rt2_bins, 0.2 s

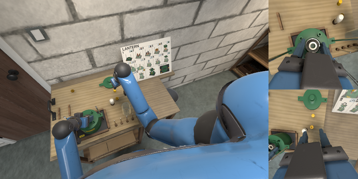R 546 -90 207, 37 10 -93, 25 -97 0, 42. L 437 148 136, 50 -21 -84, -39 -92 0, 58. Base. Camera 96 -26 815, 52 -20 -83, -36 -93 0

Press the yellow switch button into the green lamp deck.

0 136 129 117 126 133 128 140 128 128 139 128 128 128 85 128 128 128
